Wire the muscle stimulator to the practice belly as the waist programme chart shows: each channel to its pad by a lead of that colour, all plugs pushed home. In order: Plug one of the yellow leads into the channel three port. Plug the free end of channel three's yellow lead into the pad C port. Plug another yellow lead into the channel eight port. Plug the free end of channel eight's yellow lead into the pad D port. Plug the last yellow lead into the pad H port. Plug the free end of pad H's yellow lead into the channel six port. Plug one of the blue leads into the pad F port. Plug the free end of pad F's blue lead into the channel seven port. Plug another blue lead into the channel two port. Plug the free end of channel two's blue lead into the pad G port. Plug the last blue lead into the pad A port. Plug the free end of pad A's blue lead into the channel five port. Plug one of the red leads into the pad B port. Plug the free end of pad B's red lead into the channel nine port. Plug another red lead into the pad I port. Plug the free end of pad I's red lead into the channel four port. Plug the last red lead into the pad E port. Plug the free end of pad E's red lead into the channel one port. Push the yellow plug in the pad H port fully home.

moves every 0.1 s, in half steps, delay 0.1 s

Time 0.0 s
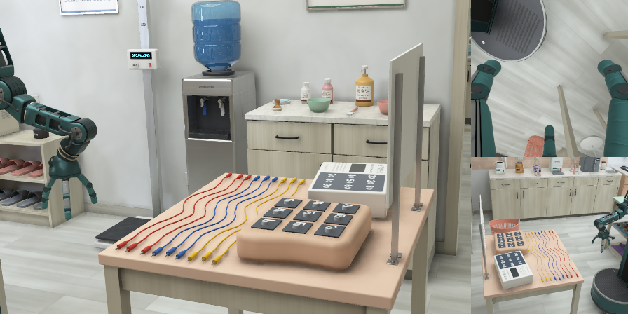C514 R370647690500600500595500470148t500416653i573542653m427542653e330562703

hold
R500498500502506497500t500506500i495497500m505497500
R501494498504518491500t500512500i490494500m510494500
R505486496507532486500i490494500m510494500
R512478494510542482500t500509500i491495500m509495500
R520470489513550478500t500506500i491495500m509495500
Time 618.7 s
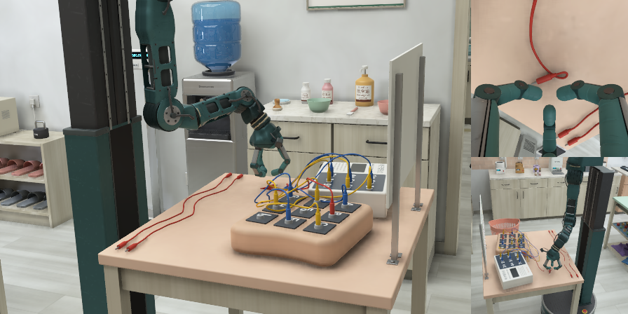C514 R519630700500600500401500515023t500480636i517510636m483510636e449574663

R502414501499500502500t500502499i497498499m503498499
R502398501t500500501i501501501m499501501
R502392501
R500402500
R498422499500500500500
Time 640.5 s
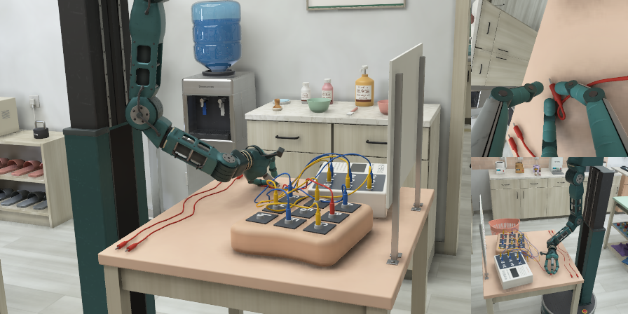C514 R522636703548564560461577450020t500481652i515509652m485509652e435573665

R498512499
Rt500502500i500500501m500500501
R497512501t500503499i497498499m503498499
Rt500506498i493496497m507496497
R497512501t500509496i489494495m510494495
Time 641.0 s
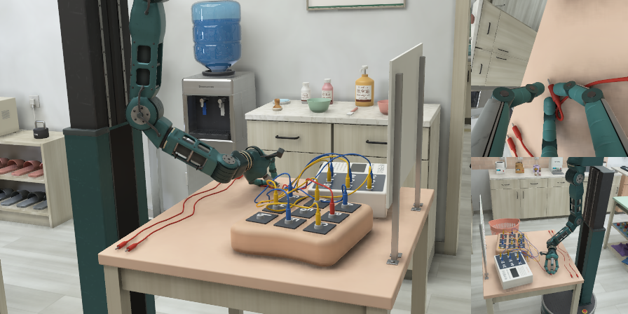C514 R522637703548564560461577450013t500484652i512507651m488507651e436573665

R499512502t500505498i493496497m506496497
R498512503t500505498i491495496m508495496
Rt500500501i494497497m506497497
R498514503t500502499i491495495m508495496
Rt500502499i490494495m509495495
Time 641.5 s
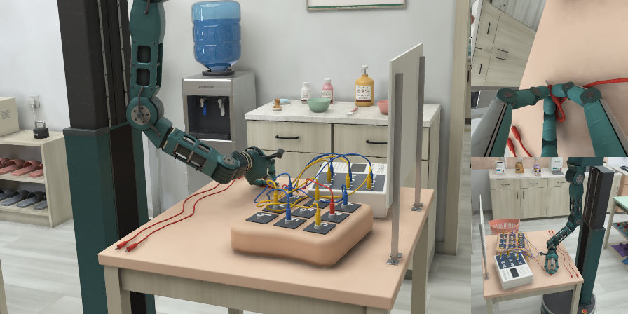C514 R522637703548564560461577450007t500490649i511506651m489506650e436573665

Rm510494495
hold
R496506502t500501500
R496498502
R498488503
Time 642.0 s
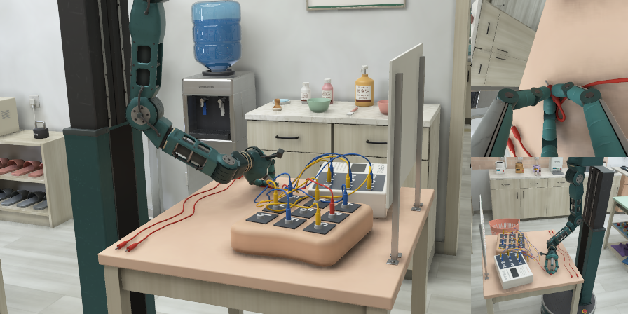C514 R522637703548564560460577450005t500493648i511506651m489506651e435573665

R499476502t500501500i489494494
R499468502
R498466499
R500478500m511494495
hold
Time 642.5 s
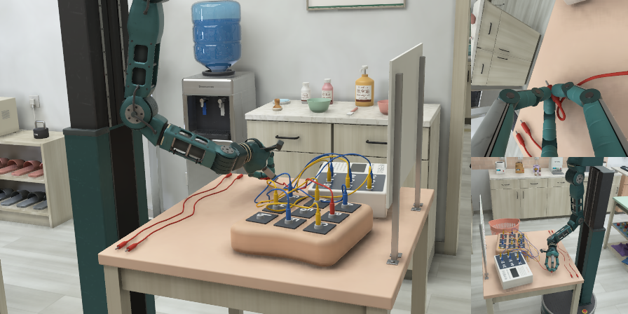C514 R522630703547564560460577450004t500494648i511506651m489506651e431573666

hold
hold
hold
R498514499
R500528500
R500532500
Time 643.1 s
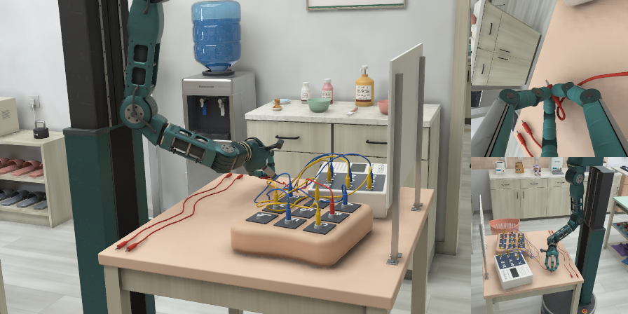C514 R522632703548564560460577450004t500494648i511506651m489506651e433573665

R501526498
R500514500t500497501i493496496m507496496
Rt500492503i500500499m500500499
Rt500488504i505503501m495503501
R500500500i505503501m494503501
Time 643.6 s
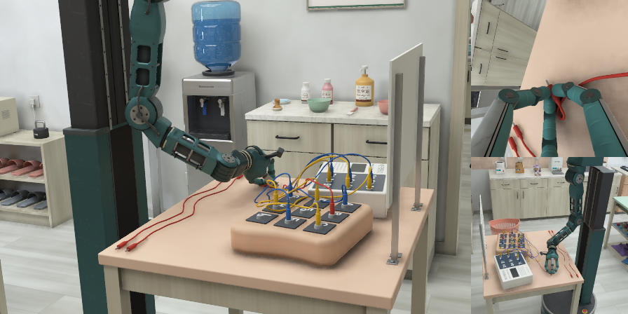C514 R522636703548564560460577450009t500489650i512507651m489507651e435573665

Ri505503501m494503501
Ri503502501m497502501
R500490500
R500482500
R500486500
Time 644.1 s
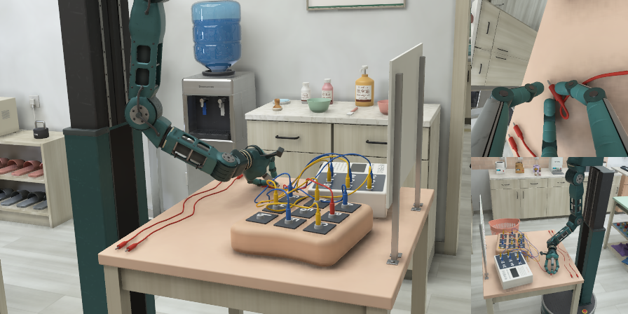C514 R522635703548564560460577450022t500481652i517510653m483510653e434573665

Ri499500500m501500500
hold
hold
R501492503494490491500
R503484507486480478500
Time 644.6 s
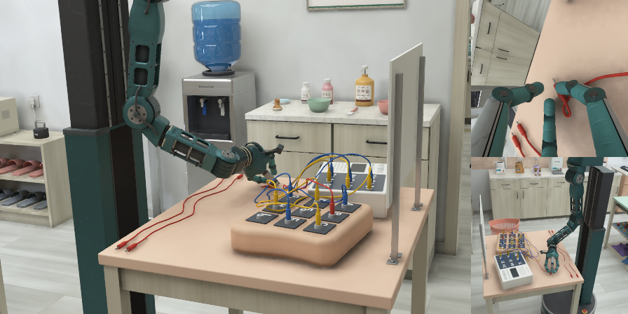C514 R522634703547564560461577449021t500481652i516509653m484509653e434573665

R503478509480470466500
R502476511476462461500
R504476512472458456500
R504480512470454452500
R502486511468452451500
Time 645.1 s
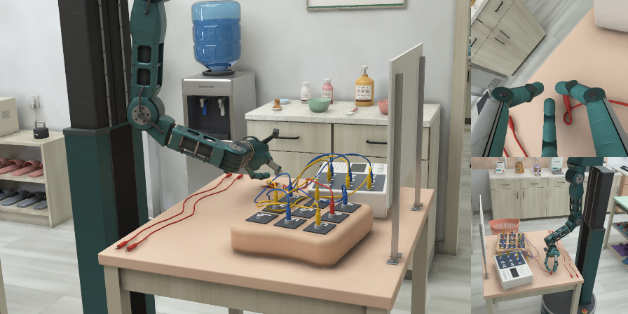C514 R523628706550561562506569428021t500481652i516509653m484509653e438574665

R503488509468450451500
R503492509470450452500
R503494507471450453500
R503496507471448453500
R504498505471448453500
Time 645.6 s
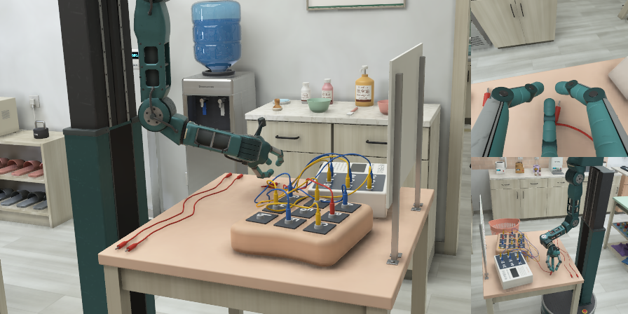C514 R523625708547557568564531430021t500481652i516509653m484509653e447574664

R505498503471448453500
R503498502471446453500
R502496501473446455500
R504496501473446455500
R506496499475446456500
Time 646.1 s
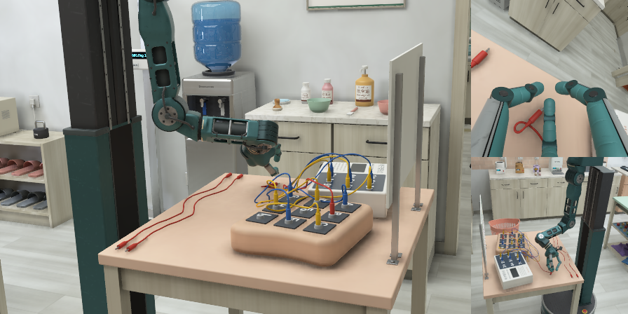C514 R524625709537556574593482468021t500481652i516509653m484509653e455574663

R506494499475444456500
R506492499475444456500
R507492500474444457500
R506490499472442459500
R507488497472442459500
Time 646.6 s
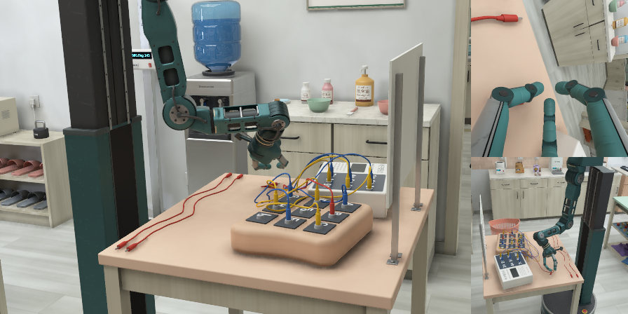C514 R525623709522562575580444523021t500481652i516509653m484509653e461574665

R507488497473442462500
R507484497472440463500
R506480495471440465500
R506478495470440467500
R505476496468440468500
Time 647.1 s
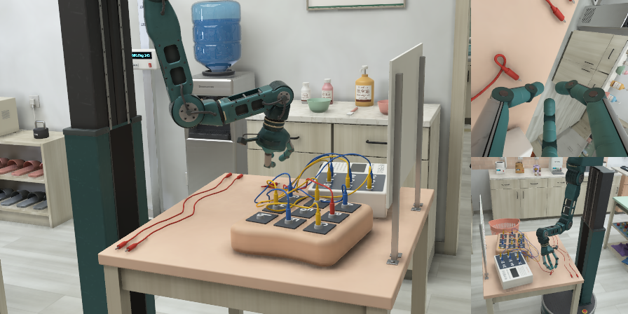C514 R526619707506576565531437571021t500481652i516509653m484509653e465573668

R505472496467438470500
R503466495465438473500
R501462496464438475500
R498456496462440478500
R498452496460440480500
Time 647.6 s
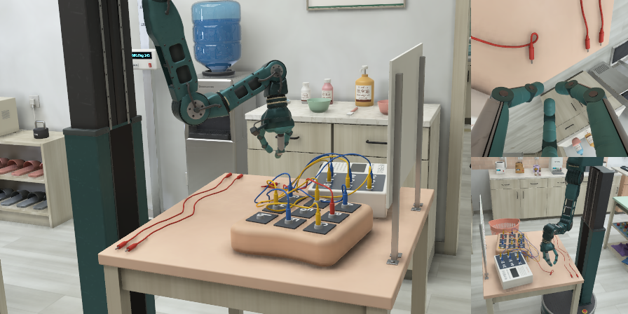C514 R527611705497592538471462588021t500481652i516509653m484509653e467572672

R495450497460444484500
R494452498460450487500
R494458498465460490500
R494468498475470495500
R497482498485484497500
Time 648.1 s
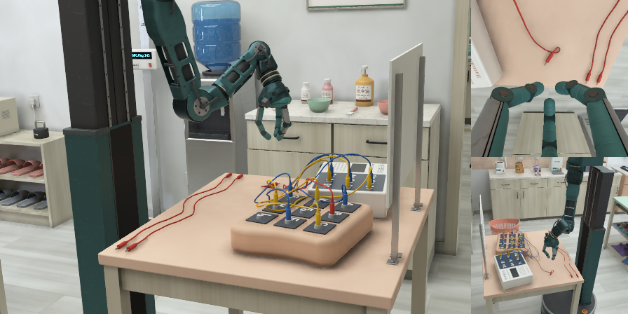C514 R525599704500600504431497572021t500481652i516509653m484509653e468571678

hold
hold
R500500500
Rt500499500
Rt500490503i508505503m492505503
Rt500471506i526515506m474515506
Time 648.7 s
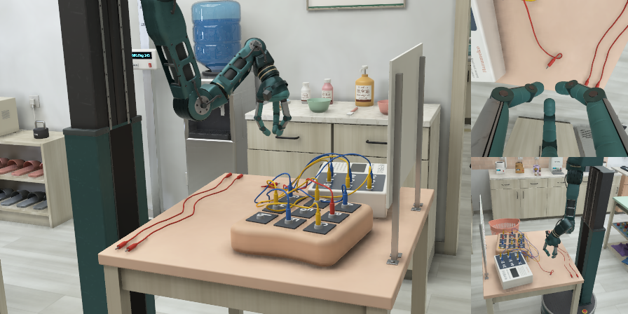C514 R525597703500600500428501569021t500481652i516509653m484509653e468571679

Rt500449503i545526503m455526503
Rt500449498i548528497m452528497
Rt500464495i535520494m465520494
Rt500479495
hold
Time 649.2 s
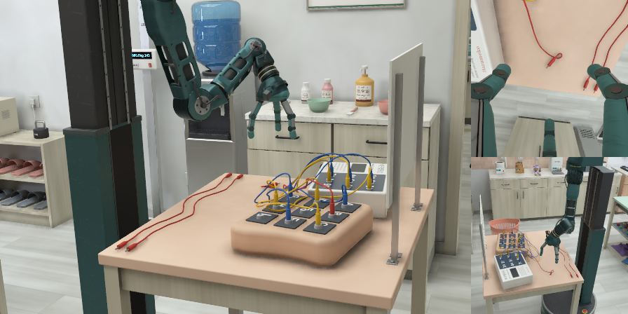C514 R525597703500600500428500569142t500421654i569540654m431540654e468571679

hold
hold
Rt500512500i497498500m503498500
Rt500514500i492495500m508495500
Rt500512500i490494500m510494500
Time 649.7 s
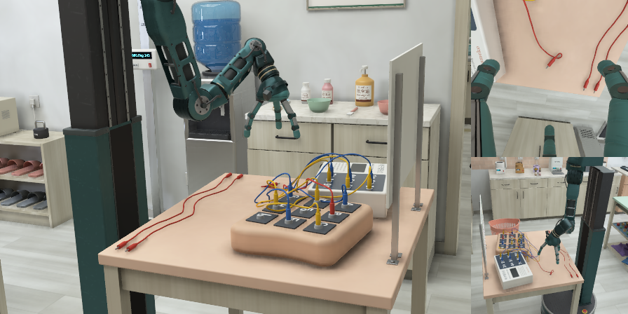C514 R525597703500600500428500569145t500420653i571541653m429541653e468571679

Rt500508499i491495499m509495499
Rt500506500i491495499m509495499
Rt500505500i491495500m509495500
Rt500505500i490494500m510494500
Rt500506500i489494500m511494500
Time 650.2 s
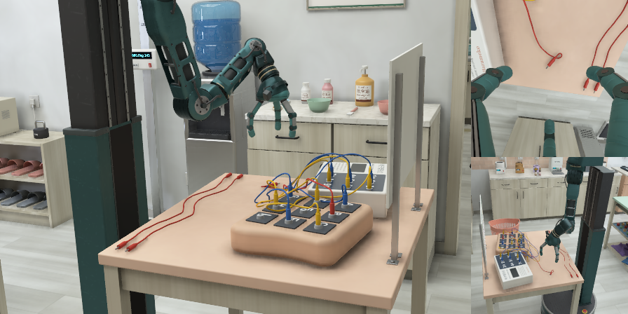C514 R525597703500600500428500569114t500433653i556532652m444532653e468571679

Rt500507500i490494500m510494500
Rt500508500i490494500m510494500
Rt500508500i489494499m510494499
Rt500508500i490494495m510494495
Rt500508500i490494490m510494490
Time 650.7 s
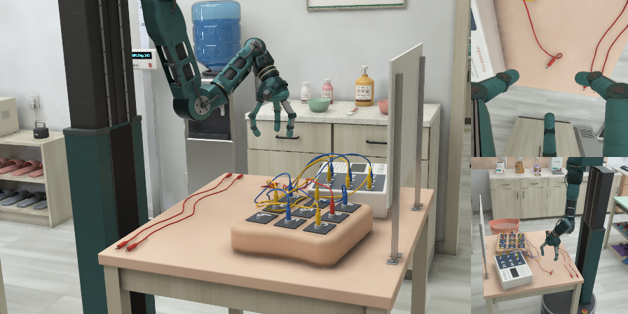C514 R525597703500600500428500569083t500444653i540523652m459523652e468571679

Rt500509500i489494485m511494485
Rt500512495i490494489m510494489
Rt500512491i490494493m510494493
Rt500511487i491495498m509495498
Rt500511488i495497499m505497499
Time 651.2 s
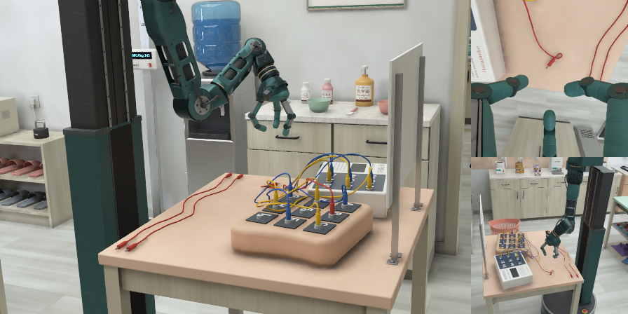C514 R525597703500600500428500569047t500461646i524514637m475514637e468571679

Rt500510493i495497500m505497500
Rt500508497
Rt500506499m503498500
Rt500505499
Rt500505500
